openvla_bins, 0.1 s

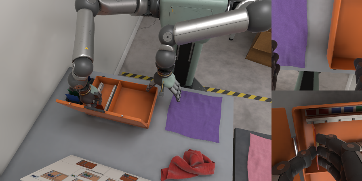R -208 67 942, 10 47 88, 27 -86 43, 0, tips 0 -7 144, 23 6 147, 0 6 146, -23 6 146. L 131 8 875, 9 55 83, -95 -19 23, 126, tips 0 76 145, 23 -74 147, 0 -74 147, -23 -74 147. Base. Camera 896, -9 -55 -83

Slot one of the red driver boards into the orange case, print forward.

128 129 129 128 128 128 0 128 128 128 128 128 128 128 128 128 128 128 128 128 128 128 128 128 128 255 128 128 128 128 128 128 128 128 128 128 128 128 128 128 128
